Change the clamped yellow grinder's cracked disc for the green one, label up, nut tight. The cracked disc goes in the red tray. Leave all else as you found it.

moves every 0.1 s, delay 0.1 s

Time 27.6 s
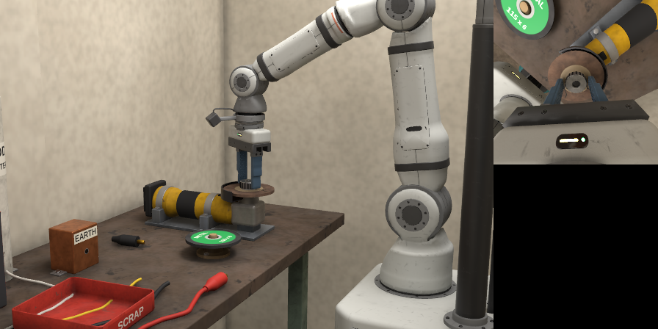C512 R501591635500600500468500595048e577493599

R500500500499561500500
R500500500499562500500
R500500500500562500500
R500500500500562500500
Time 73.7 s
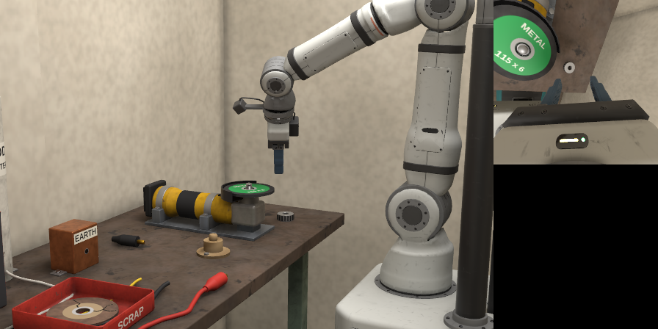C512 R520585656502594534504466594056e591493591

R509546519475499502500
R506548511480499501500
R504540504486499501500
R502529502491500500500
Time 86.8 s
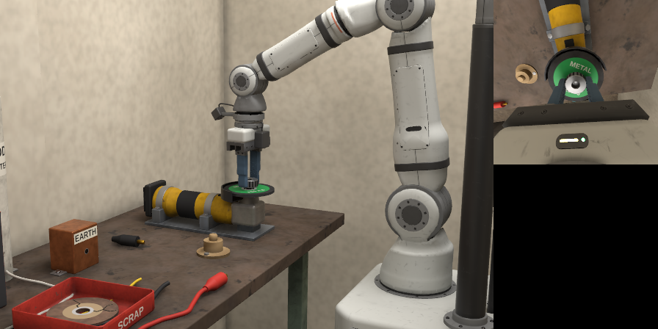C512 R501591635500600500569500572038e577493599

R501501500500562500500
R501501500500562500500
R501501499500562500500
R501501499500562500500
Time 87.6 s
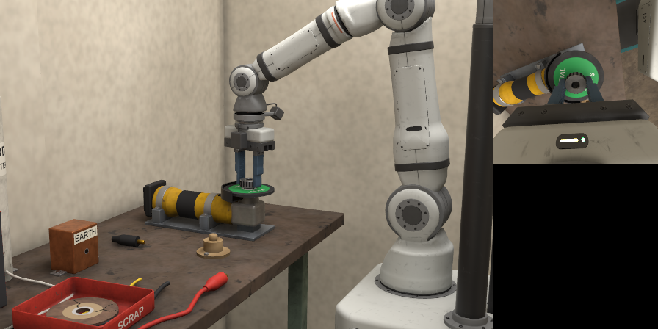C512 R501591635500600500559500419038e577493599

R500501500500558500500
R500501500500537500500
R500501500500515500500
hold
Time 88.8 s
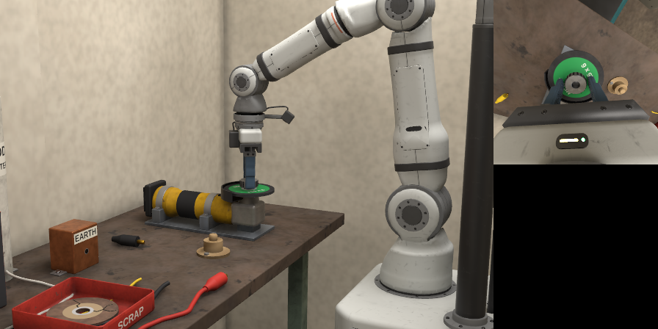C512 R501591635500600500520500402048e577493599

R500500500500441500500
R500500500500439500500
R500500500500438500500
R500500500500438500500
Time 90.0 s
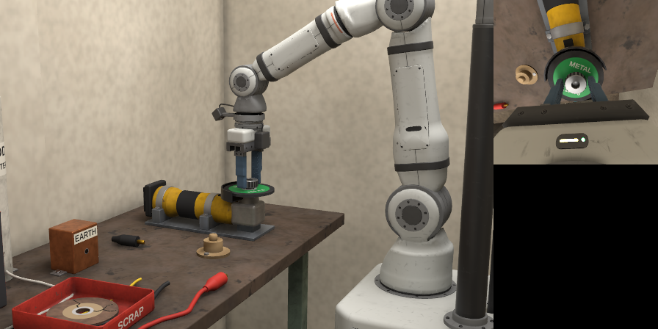C512 R501591635501600500534500594048e577493599

R501500500500438500500
R501500500500438500500
R500500500500439500500
R500500500500439500500
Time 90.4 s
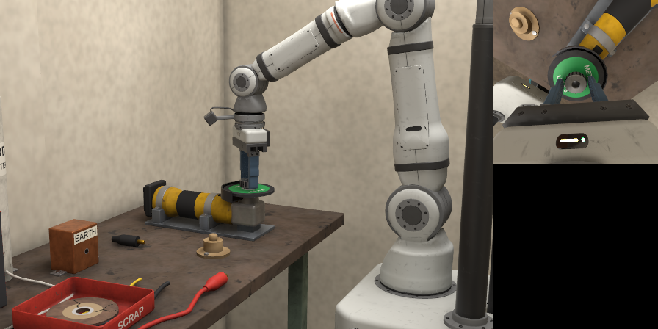C512 R501592635500600500450500586048e577493599

R500499500500438500500
R500499500500438500500
R500500500500439500500
R500500500500439500500
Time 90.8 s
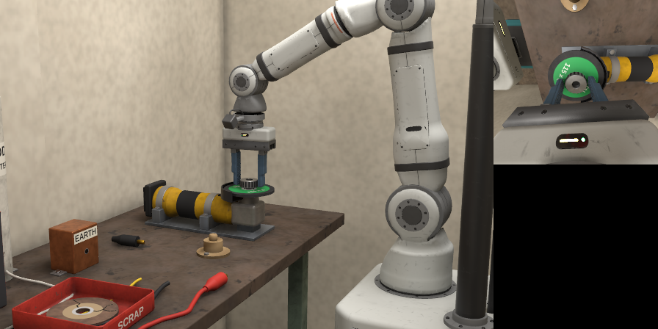C512 R501591635500600500401500517048e577493599

R500500500500438500500
R500500500500442500460
R500500500500462500460
R500500500500485500460
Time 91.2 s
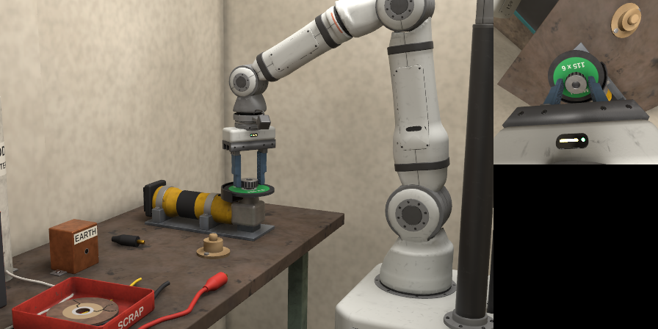C512 R501592635500600500416500445041e577493599

R500500500500498500460
hold
hold
R500500500500504500500
R500500500500524500500
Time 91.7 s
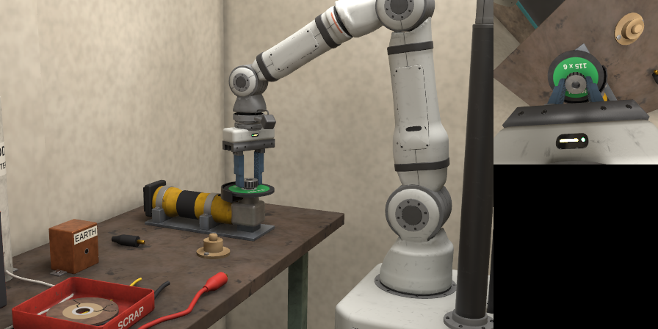C512 R501591635500600500417500444038e577493599

R500500500500546500500
R500500500500559500500
R500500500500562500500
R500500500500562500500
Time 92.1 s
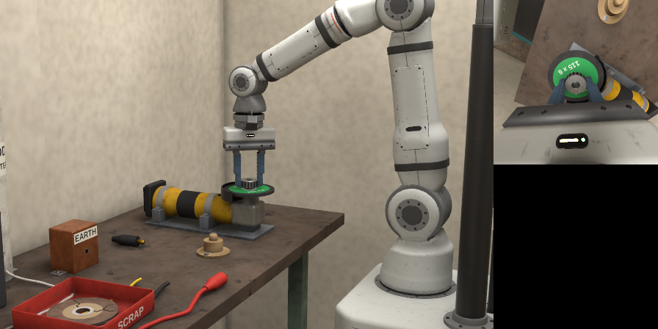C512 R501592635500600500400500505038e577493599

R501500500500562500500
R501500500500562500500
R501500500500561500500
R501500500501561500500
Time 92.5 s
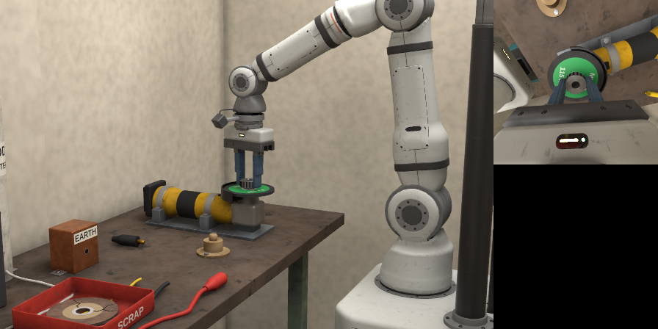C512 R501592635500600500440501580038e577493599

R501500500501562500500
R501500500500562500500
R501500500501562500500
R501500500501562500500
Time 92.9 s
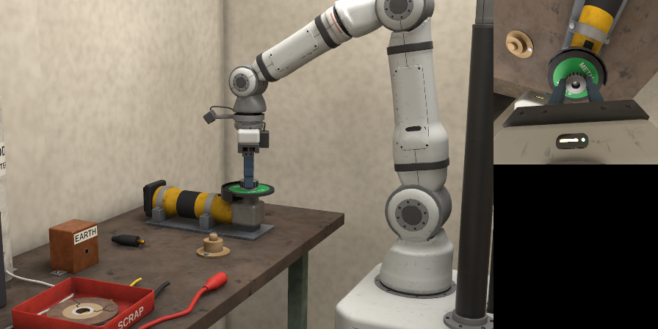C512 R501592635500600499522501598038e577493599

R501500500500562500500
R501500500500561500500
R501500500500561500500
R501500500500562500500
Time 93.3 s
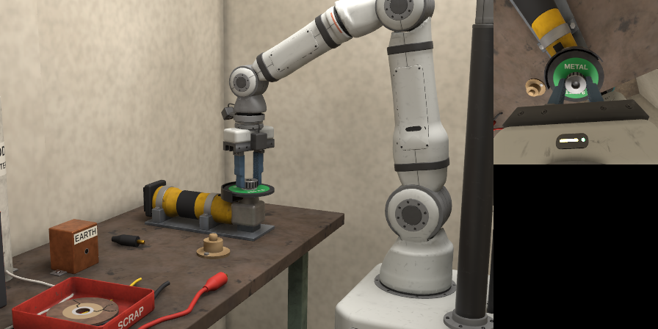C512 R501592635500600500589500546038e577493599

R501500500500562500500
R501500500500562500500
R501500500500562500500
R500500500500562500500
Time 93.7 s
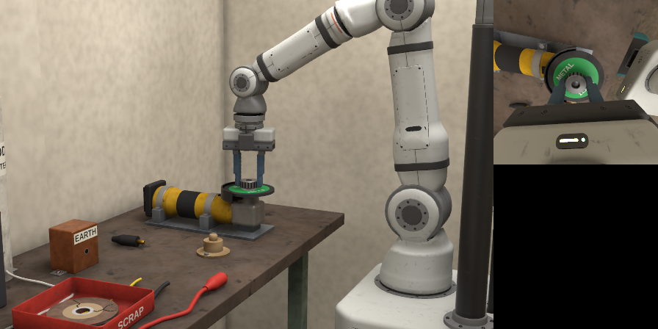C512 R501592635500600500592500461038e577493599

R500500500500561500500
R500500500500561500500
R500500500500558500500
R500500500500538500500
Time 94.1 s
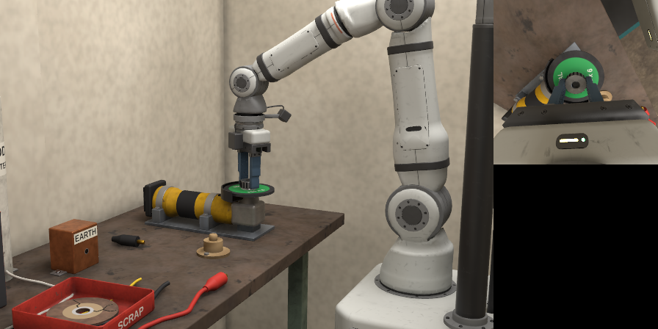C512 R501592635500600500530500405038e577493599

R500500500500515500500
hold
hold
R500500500500500500510
hold
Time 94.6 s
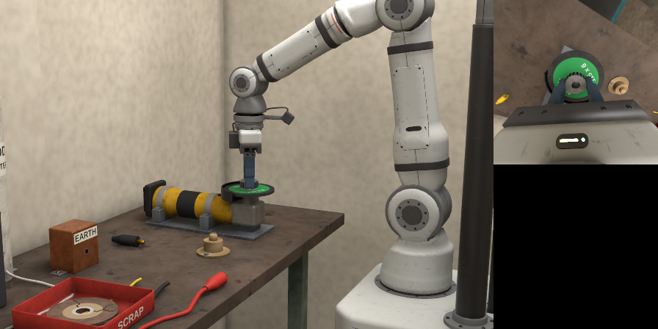C512 R501592635500600500508500400038e577493599

hold
hold
R500500500500496500500
R500500500500476500500
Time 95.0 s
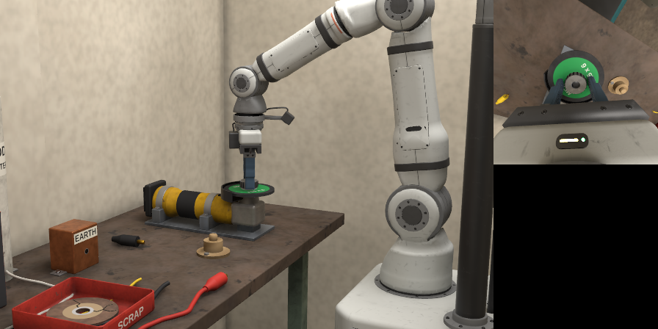C512 R501592635500600500510500400048e577493599

R500500500500454500500
R500500500500441500500
R500499500500439500500
R501499500500439500500
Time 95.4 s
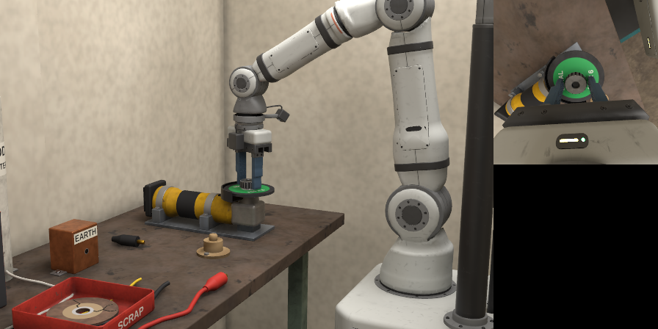C512 R501592635500600500574500433048e577493599

R501500500500438500500
R500500500500438500500
R499500500500438499500
R500500500500439499500
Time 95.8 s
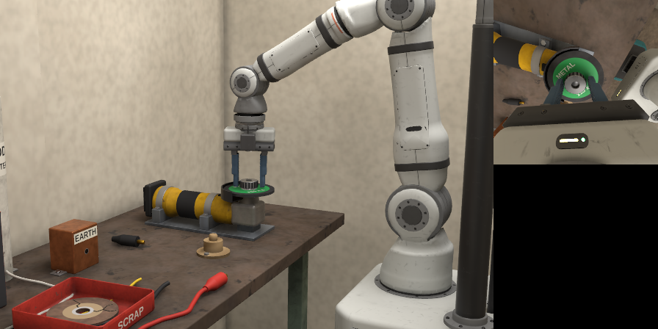C512 R501592635500600500599500514048e577493599

R500500500500439500500
R501500500500438500500
R500499500500438500500
R500500500500438500500
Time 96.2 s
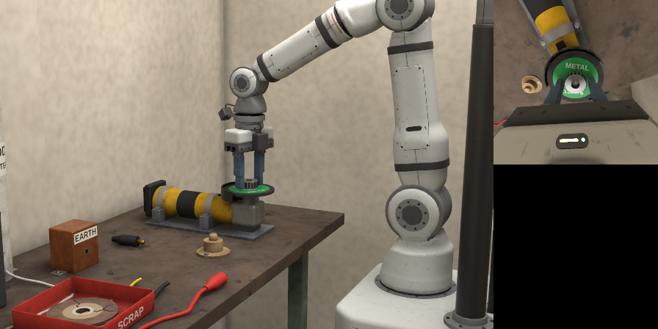C512 R501592635500600500553500585048e577493599

R500500500500439500500
R500500500500439500500
R500499500500438500500
R500500500500438500500
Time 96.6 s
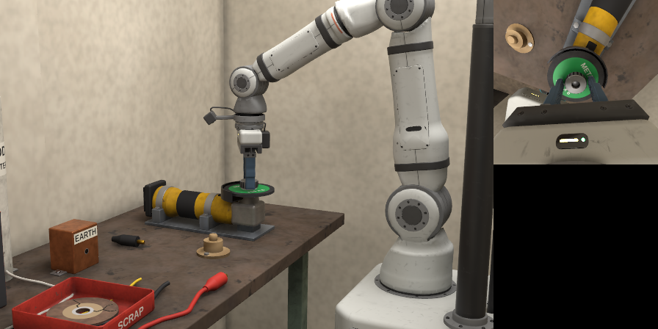C512 R501592635500600500470500595048e577493599

R500500500500438500500
R500500500500439500500
R500500500500439500500
R500500500501438500500
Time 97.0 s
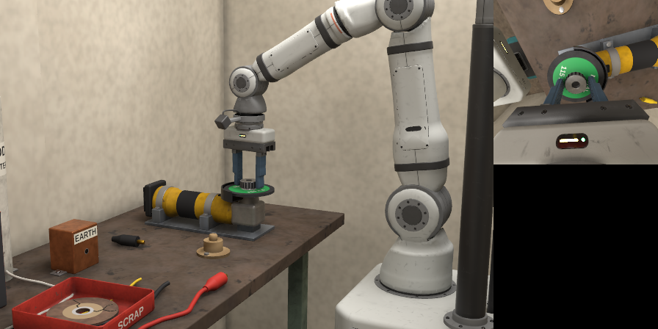C512 R501592635500600499408500538048e577493599

R500500500501438500500
R500499500500438500500
R500499500500443500460
R500500500500463500460
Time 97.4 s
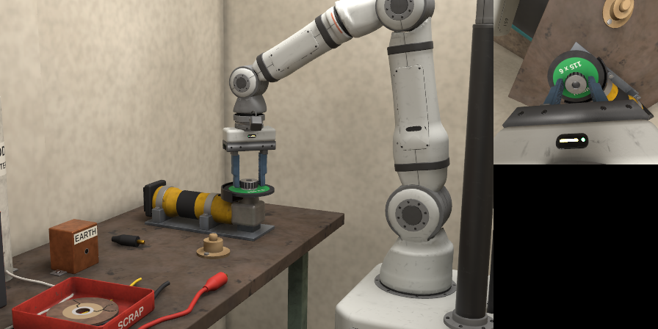C512 R501592635500600500411500455047e577493599

R500500500500485500460
R501500500500497500461
R500500500500504500500
R500500500500524500500
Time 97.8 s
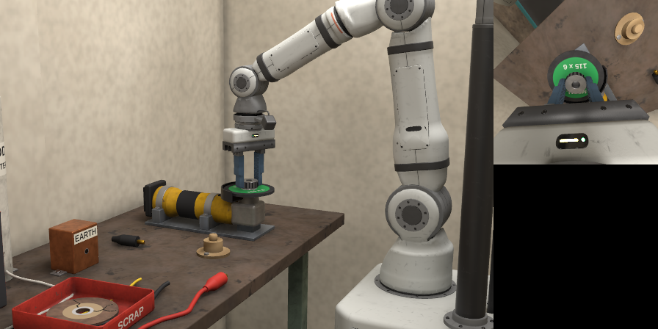C512 R501592635500600500417500445038e577493599

R500500500500547500500
R500500500500559500500
R501501500500561500500
R501501500500562500500
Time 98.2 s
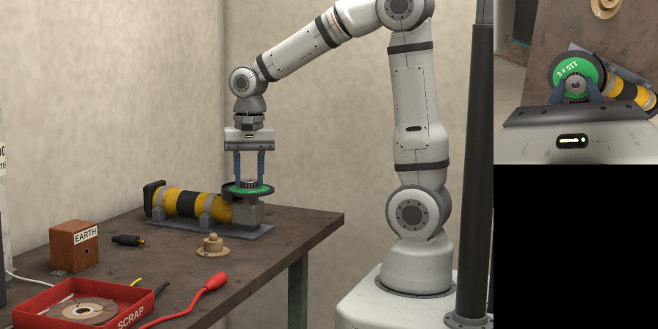C512 R501592635500600500401500515038e577493599

R501501500500562500500
R501501500500562500500
R500501500500562500500
R501501500500562500500
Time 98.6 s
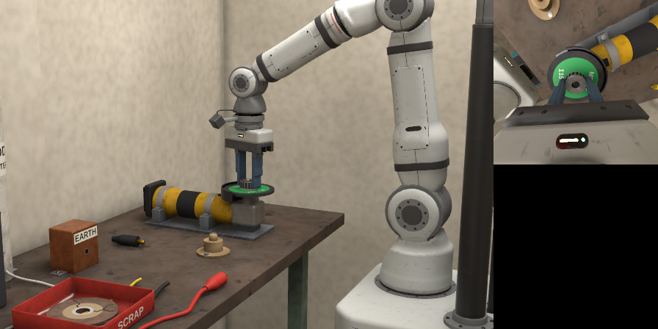C512 R501592635500600500449500586038e577493599

R501501500500561500500
R501501500500561500500
R501501500500562500500
R501501500500562500500
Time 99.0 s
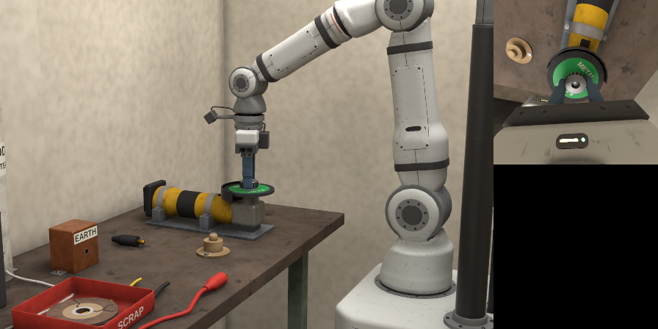C512 R501592635500600500532500595038e577493599

R501501500500562500500
R501501500500562500500
R501501500500562500500
R501501500500562500500
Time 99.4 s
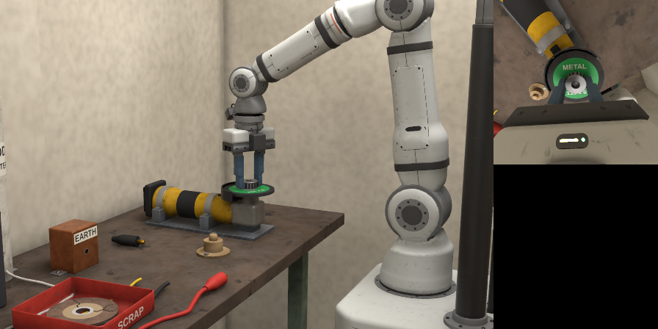C512 R501592635500600500593500536038e577493599

R501501500500562500500
R501501500500561500500
R500501500500561500500
R500501500500562500500
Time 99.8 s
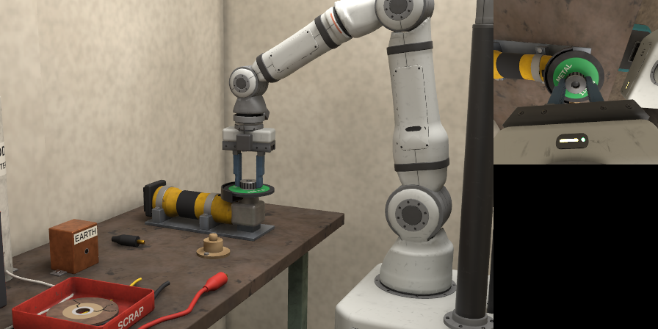C512 R501592635500600500588500452038e577493599

R500501500500562500500
R500501500500562500500
R500501500500558500500
R500501500500537500500
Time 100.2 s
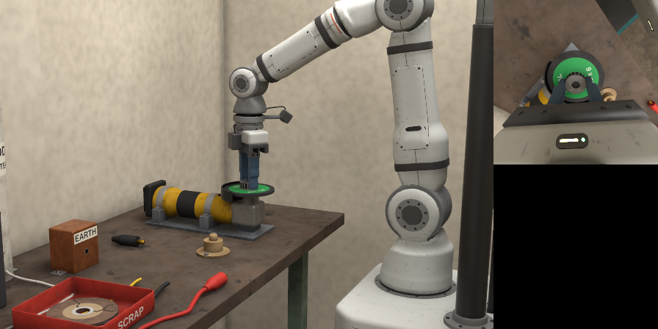C512 R501592635500600500521500402038e577493599

R500500500500515500500
hold
hold
R500500500500500500510
hold
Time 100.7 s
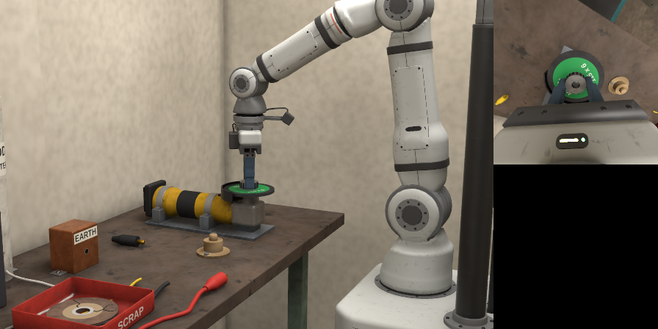C512 R501592635500600500508500400038e577493599

hold
hold
R501500500500496500500
R500500500500476500500
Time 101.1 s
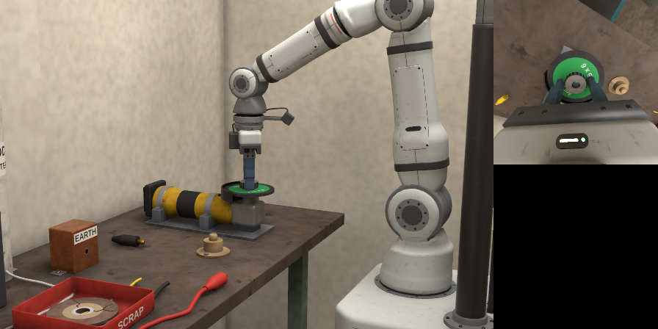C512 R501592635500600500508500400048e577493599

R500500500500453500500
R500500500500441500500
R500500500500439500500
R500500500500438500500
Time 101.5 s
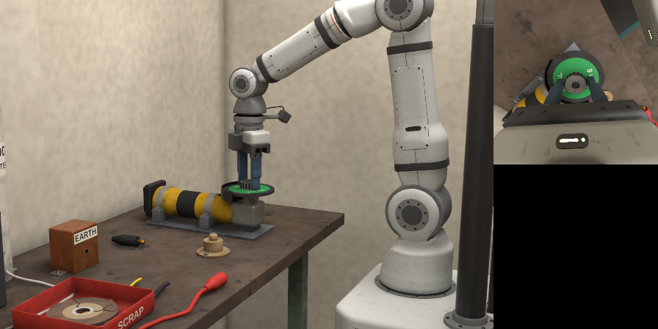C512 R501592635500600500566500425048e577493599

R500500500500438500500
R500500500500438500500
R500499500500439500500
R500500500500439500500
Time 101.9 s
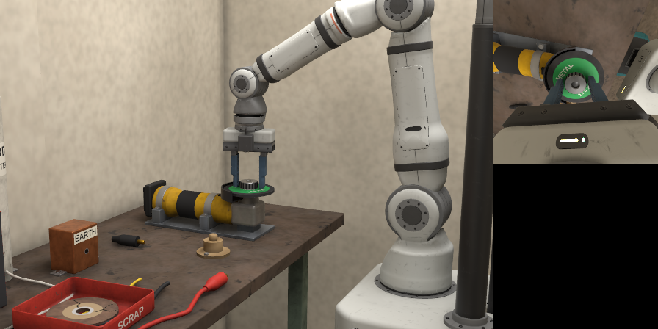C512 R501592635500600500600500503048e577493599

R500500500500438500500
R500500500500438500500
R500500500500439500500
R500500500500439500500
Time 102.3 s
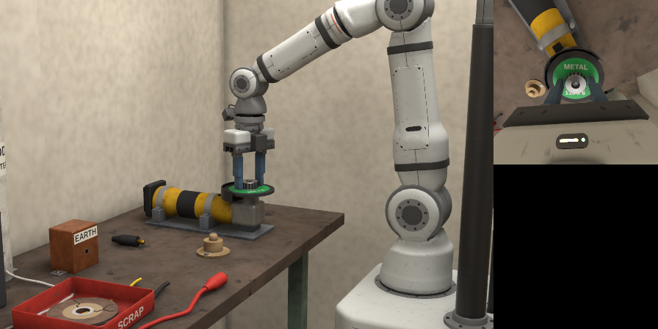C512 R501592635500600500562500578048e577493599

R500500500500438500500
R500499500501438500500
R500499500501438500500
R501500500500438500500
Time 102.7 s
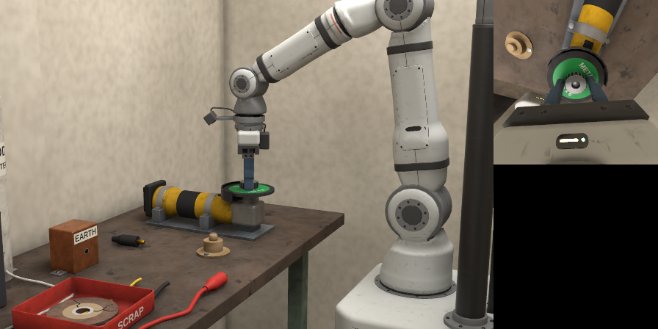C512 R501592635500600500480500598048e577493599

R500500500500439499500
R500500500500439499500
R500500500500438500500
R500500500500438500500
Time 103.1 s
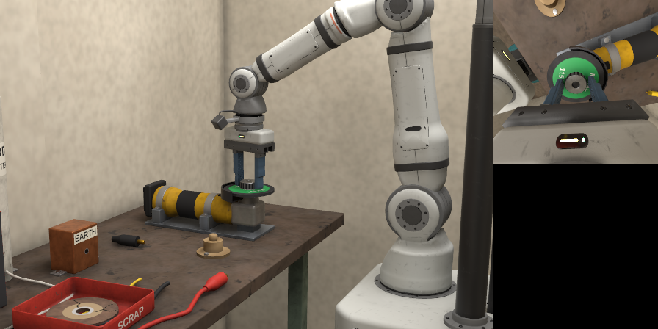C512 R501592635501600500412501548048e577493599

R500499500500439500500
R500499500500439500500
R500500500500442500460
R500500500500462500460
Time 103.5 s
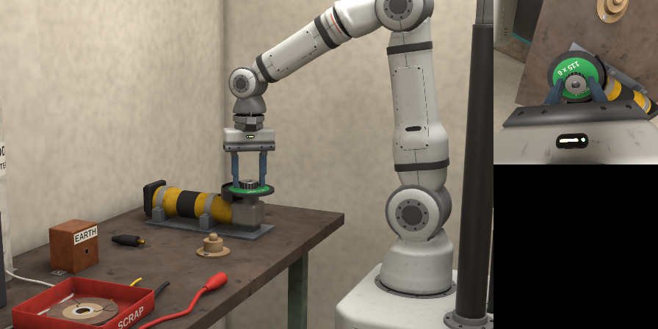C512 R501592635500600500407500464048e577493599

R500500500500485500460
R500500500500498500490
R500500500500504500490
R500500500500524500490
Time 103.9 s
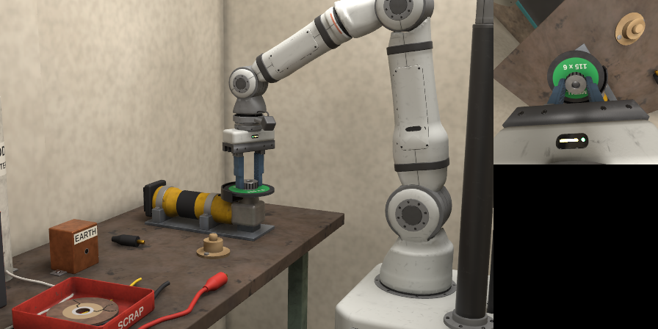C512 R501592635500600500417500444039e577493599

R500500500500547500500
R500500500500560500500
R500500500500562500500
R500500500500562500500
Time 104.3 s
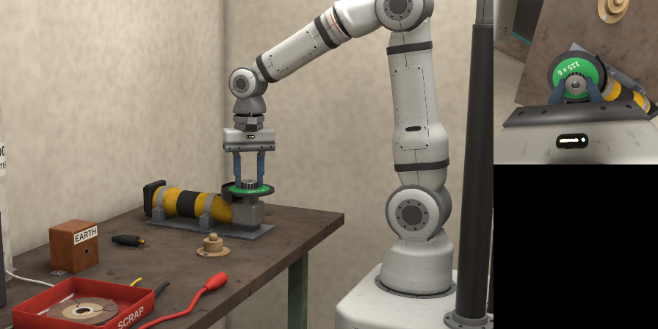C512 R501592635500600500400500505039e577493599

R501500500500562500500
R501500500500562500500
R501500500500562500500
R501500500501562500500
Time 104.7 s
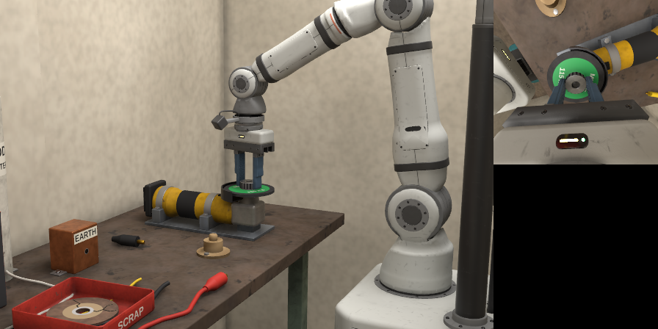C512 R501592635500600500440501580039e577493599

R501500500501563500500
R501500500501563500500
R501500500500562500500
R501500500500562500500
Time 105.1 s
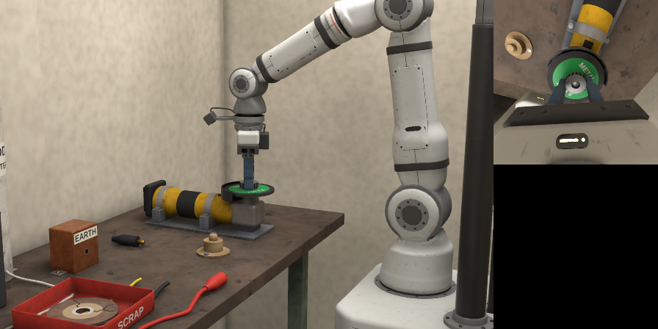C512 R501592635500600500524500597039e577493599

R501500500500562500500
R501500500500562500500
R501500500500562500500
R501500500500562500500
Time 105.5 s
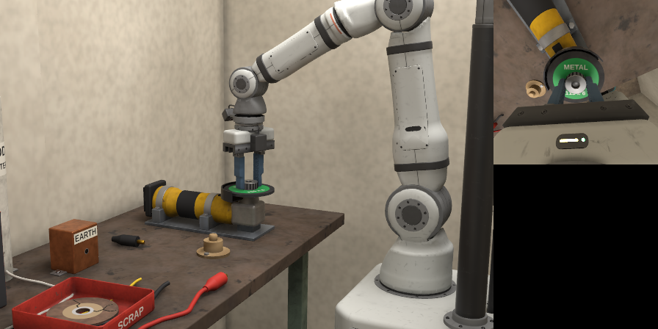C512 R501593635500600500590500544039e577493599

R501500500500562500500
R501500500500562500500
R501500500500561500500
R500500500500554500500
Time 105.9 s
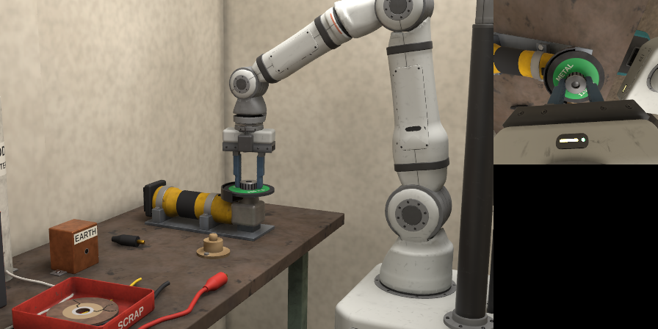C512 R501593635500600500591500459039e577493599

R500500500500545500500
R500500500500537500500
R500500500500533500490
R500500500500529500490
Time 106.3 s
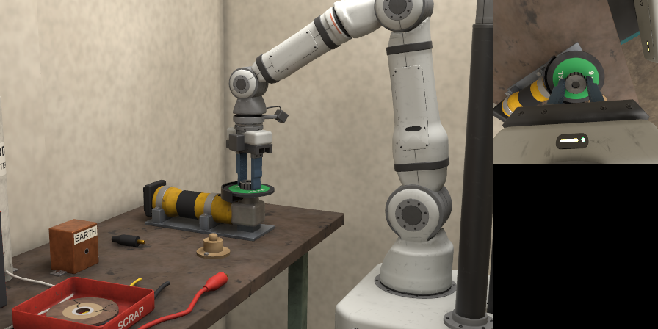C512 R501593635500600500552500415040e577493599

R500500500500524500490
R500500500500515500500
hold
hold
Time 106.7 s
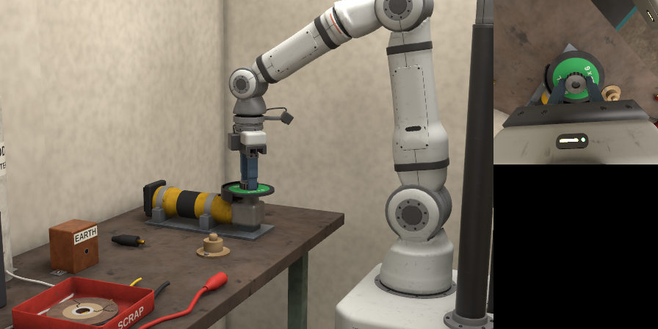C512 R501593635500600500528500404039e577493599

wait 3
R501500500500502500513
hold
hold
R500500500
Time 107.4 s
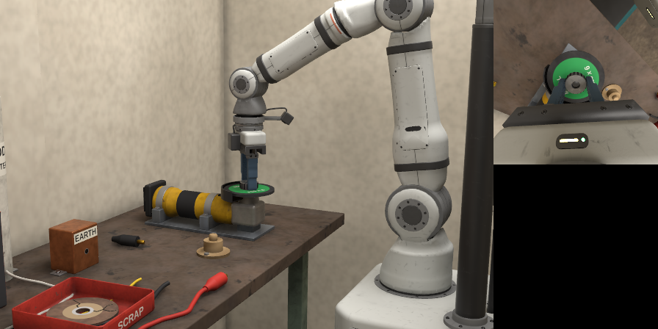C512 R501593635500600500527500404048e577493599

hold
hold
R500495500500500500538
R500488500
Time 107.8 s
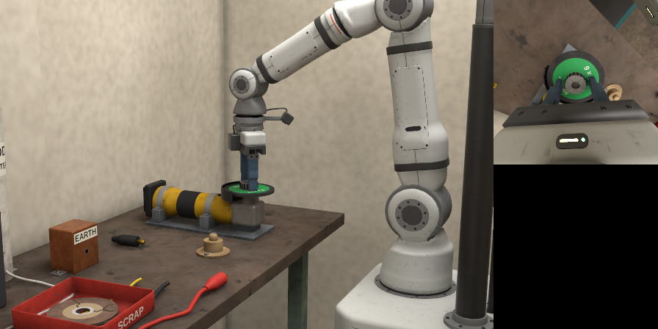C512 R501593635500600500527500404056e577493599

R500478500
R500468500
R500462500
R501460500
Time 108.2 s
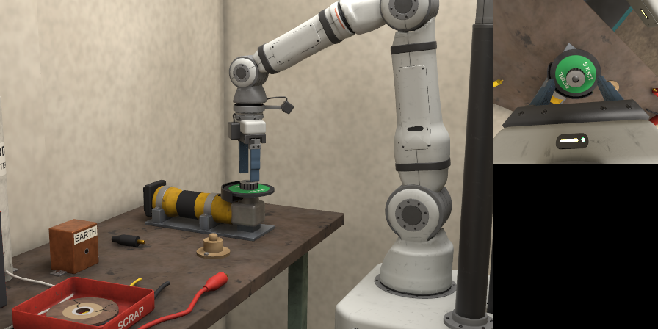C512 R501582635500600500527500404090e581493597

R500466500
R500475500
R500485500
hold
